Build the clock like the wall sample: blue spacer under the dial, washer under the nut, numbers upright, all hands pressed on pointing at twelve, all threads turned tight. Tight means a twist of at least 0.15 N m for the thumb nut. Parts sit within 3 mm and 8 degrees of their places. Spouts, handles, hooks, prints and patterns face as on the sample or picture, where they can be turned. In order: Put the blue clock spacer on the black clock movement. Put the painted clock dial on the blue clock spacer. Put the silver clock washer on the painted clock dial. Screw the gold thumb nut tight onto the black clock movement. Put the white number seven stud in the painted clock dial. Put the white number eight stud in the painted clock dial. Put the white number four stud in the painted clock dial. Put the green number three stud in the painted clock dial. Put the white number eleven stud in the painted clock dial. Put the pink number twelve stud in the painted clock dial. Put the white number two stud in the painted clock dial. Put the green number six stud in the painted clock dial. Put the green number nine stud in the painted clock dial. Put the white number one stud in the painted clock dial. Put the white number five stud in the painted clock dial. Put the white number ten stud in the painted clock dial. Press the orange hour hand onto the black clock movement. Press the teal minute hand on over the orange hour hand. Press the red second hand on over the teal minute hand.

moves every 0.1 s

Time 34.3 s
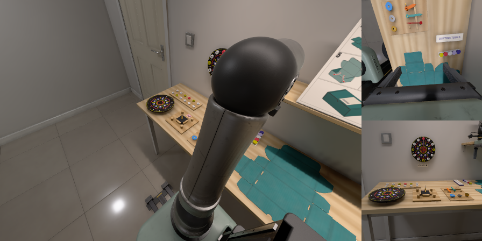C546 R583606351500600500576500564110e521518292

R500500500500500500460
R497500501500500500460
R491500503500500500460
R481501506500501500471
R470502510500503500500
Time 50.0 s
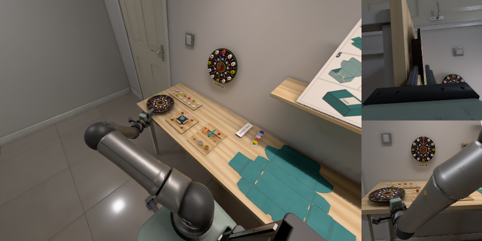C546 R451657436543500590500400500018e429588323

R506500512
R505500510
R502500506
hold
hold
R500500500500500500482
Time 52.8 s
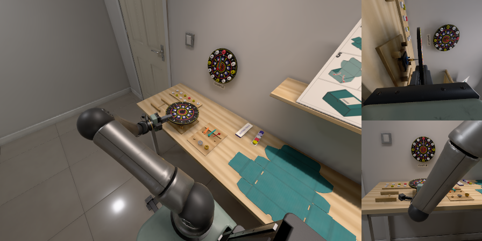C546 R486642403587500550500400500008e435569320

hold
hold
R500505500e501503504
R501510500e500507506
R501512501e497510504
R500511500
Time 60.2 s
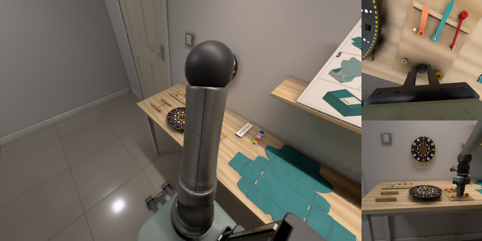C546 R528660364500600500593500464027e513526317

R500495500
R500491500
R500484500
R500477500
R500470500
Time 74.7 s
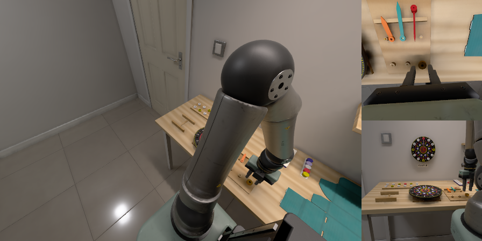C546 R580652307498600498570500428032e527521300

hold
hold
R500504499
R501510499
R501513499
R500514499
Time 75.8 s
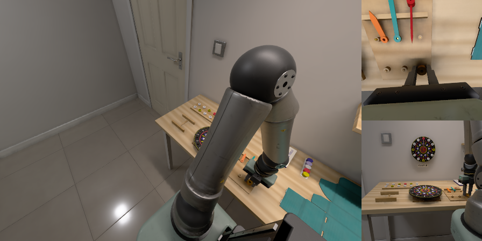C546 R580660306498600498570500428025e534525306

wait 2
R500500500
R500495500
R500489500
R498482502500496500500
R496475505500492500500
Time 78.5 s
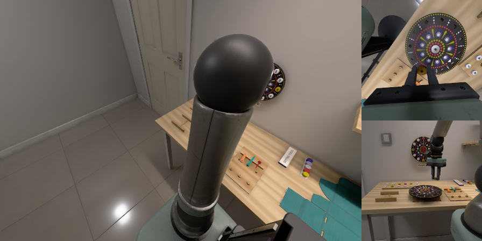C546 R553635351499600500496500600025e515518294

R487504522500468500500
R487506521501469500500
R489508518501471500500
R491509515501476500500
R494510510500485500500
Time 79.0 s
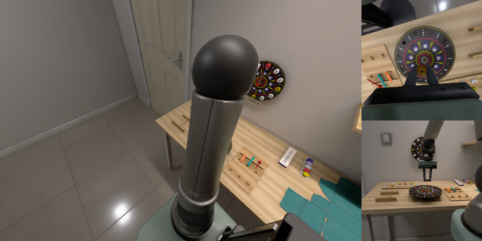C546 R547639362500600500444500583025e515520302

R496509505500492500500
R499507502
R500504500501499500500
R500502500
R500501500500500500500
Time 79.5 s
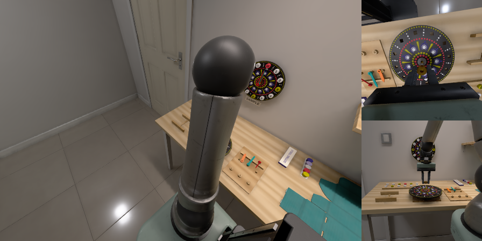C546 R546642364500600500437500578025e516521305

hold
hold
hold
R499505500500500501500
R499510500500500502500
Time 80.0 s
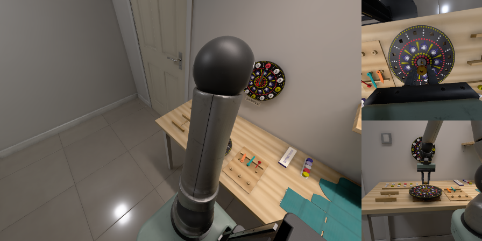C546 R546644364499600500437499578025e516521306

R500512500499500503500
R500511500500500503500
R499508500500500502500
R499505500
R500505500
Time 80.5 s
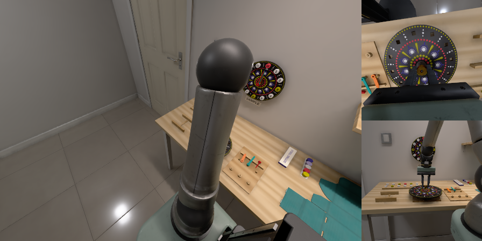C546 R546649364495600500437497578025e518523311

R500505500
R500503500
hold
hold
R500501500500500498500
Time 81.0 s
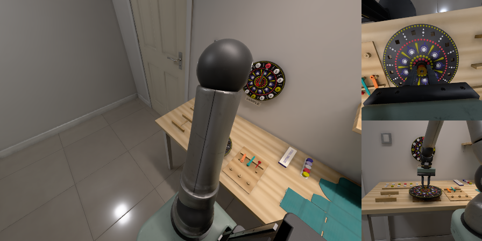C546 R546650364496600500437498578025e518524312

R500503500500500497500
R500504500500500497500
R500505500500500497500
R501503500
R501501500500502500500
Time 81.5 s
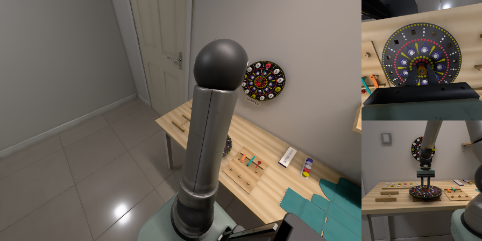C546 R546652364500600500438500578025e517524313

R500500500501511500500
R500500500501522500500
R500500500500536500500
R501500500499547500500
R500500500500551500500
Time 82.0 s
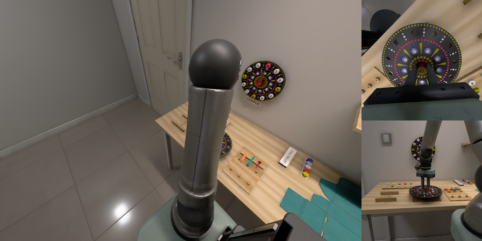C546 R546652364500600500495500600025e515524314

R500500500500552500500
R500501499500553500500
R500501499499553500500
R501500499499552500500
R500500499500552500500
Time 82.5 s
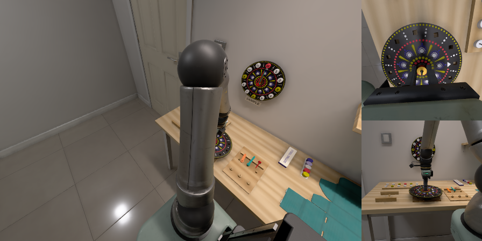C546 R546652364500600500582500557025e509525316

R500500499500552500500
R500500499499553500500
R500500499499553500500e482505509
R500500499500552500500
R499500499500552500500
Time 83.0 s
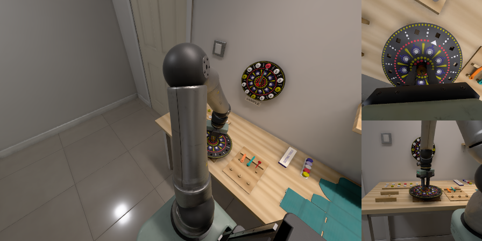C546 R546652364500600501592500461025e501527320

R499500499500553500500
R499500499499553500500e479509510
R499500499499552501500
R499500499500552501500
R499500499500552500500e477513512
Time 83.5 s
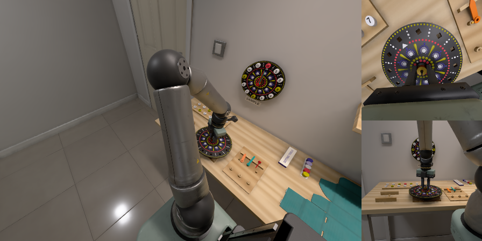C546 R546652364500600500516500401025e491532326

R499500499500552500500
R498500500500553500500
R499500500500553500500
R499500500499552500500e476521514
R499500500500552500500
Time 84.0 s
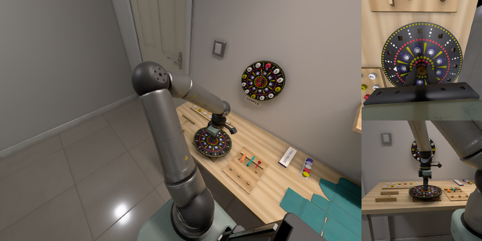C546 R546652364500600500432500427025e478541333

R499500500500552500500
R500500500500552500500e481522513
R500500500500553500500
R500500500500553500500
R500500500500552500500e484524512
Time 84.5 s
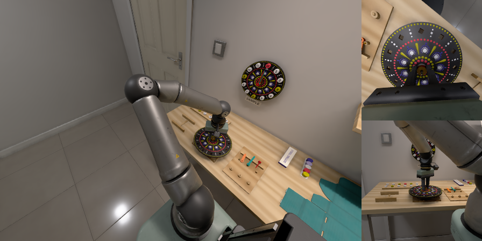C546 R545652364500600500404500529025e468553339

R500500500500552500500
R500500500500550499500
R500500500500541500500
R500500500500529500500
R501500500500515500500e496509503
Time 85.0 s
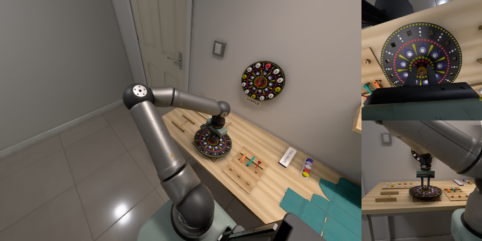C546 R545653364500600500450500586025e462563344

R500500500500505500500
hold
hold
R500500500500500500510
R500500500500500500508
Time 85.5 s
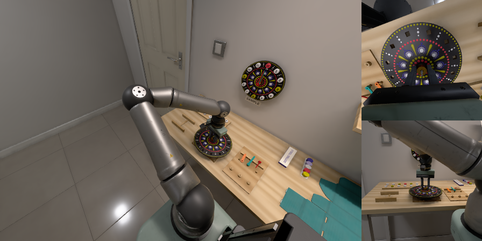C546 R545652364501600500451500587033e462564344

hold
hold
R501499500500496501500
R501498500500488500500
R501498500500481500500
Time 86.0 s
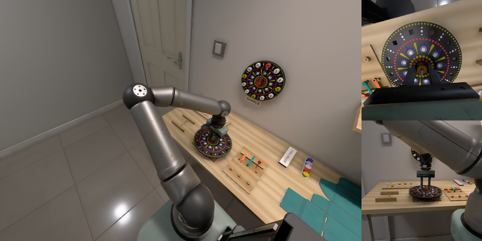C546 R546652364500600500441500581033e463563344

R499499500500477500500
R500500500500469500500
R500500499500457500500e509484494
R501500500500450500500
R500500500500447500500
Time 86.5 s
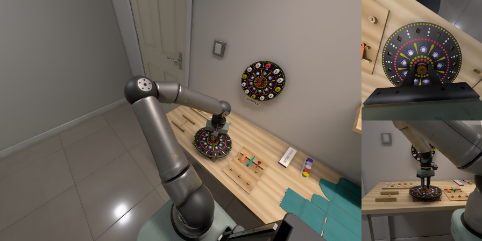C546 R546652364500600500402500518033e467555340

R500500500500447500500
R500500500500447500500
R500500501500447500500
R500500500500447500500e518481488
R500500500500447500500
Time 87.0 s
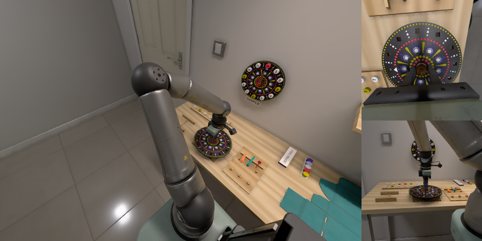C546 R546652364500600500434500425033e478542333

R499500500500447500500
R500499500500447500500
R500499500500447500500
R500500500500447500500e520487490
R500500500500447500500
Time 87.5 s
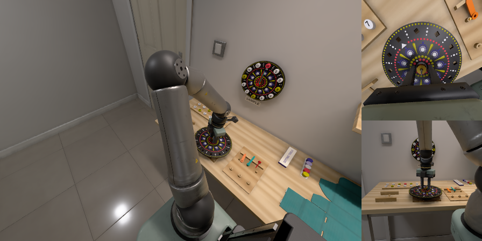C546 R546652364500600500530500404033e490533326

R500500500499447500500
R501500500500447500500
R500500500500447500500
R500500499500447500500
R500500500500447500500
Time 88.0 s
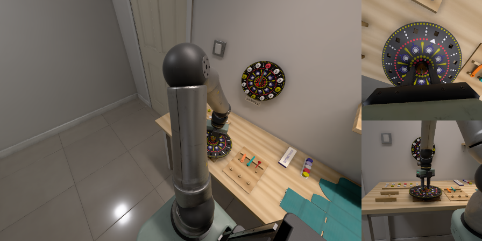C546 R546652364500600500597500476033e501527320

R500500500500447500500
R500500500500447500500e511497494
R500500500500447500500
R499500500500447500500
R500499500500447500500
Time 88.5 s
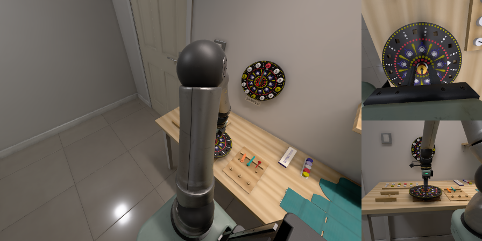C546 R546652364500600500571500570033e509525316

R500500500500447500500
R500500500500447500500
R500500500500447500500
R500500500500448500500
R500500500500447500500
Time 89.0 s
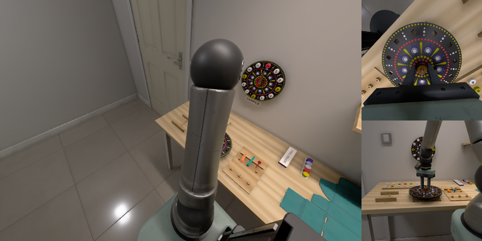C546 R546652364500600500477500597033e515524314

R500500500500447500500
R500500500500453500500
R500500500500465500500
R500500500500478500500
R500500500500491500500
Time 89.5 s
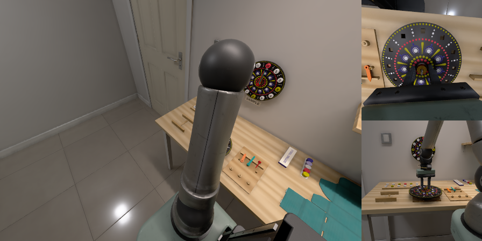C546 R546652364500600500422500562033e519524312

hold
hold
R500500500500500500467
hold
hold
hold
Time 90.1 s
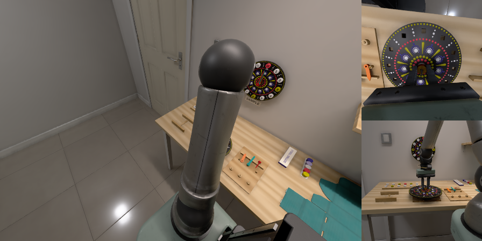C546 R546652364500600500421500562023e520524312

R500500500500506500500
R500500500500516500500
R500500500500529500500
R500500500500541500500
R500500500500548500500
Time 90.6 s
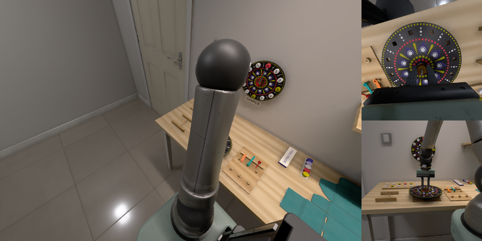C546 R546652364500600500454500589023e518524313

R500500500500551500500
R500500500500551500500
R500500500500551500500
R500500499500551500500
R500500499500551500500
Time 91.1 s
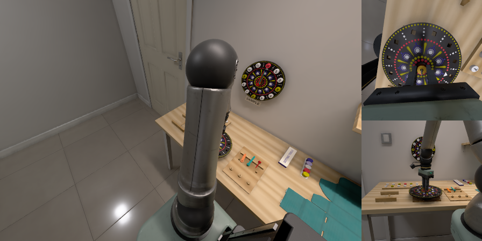C546 R546652364500600500548500588023e513524315

R500500500500551500500e486502507
R501500500500551500500
R500500500500551500500
R500500500500551500500
R500500500500551499500
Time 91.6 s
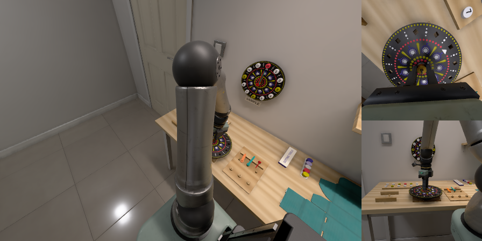C546 R546652364500600500600500509023e506526318

R500500500500551500500
R500500500500551500500
R500500500500551500500e481508509
R500500499500551500500
R500500499500551500500
